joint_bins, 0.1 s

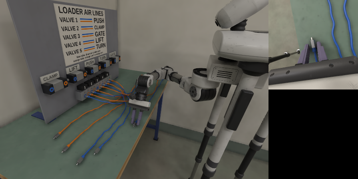R joints 52 86 -82 140 95 -68 -3, 532 204 15, -2 50 -86, 100 2 -1, 22. Torso joints 558. Base. Camera 304 758 503, 36 -82 -44, -91 -41 2

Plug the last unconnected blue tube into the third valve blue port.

128 128 128 128 128 128 128 1 128 128 128 128
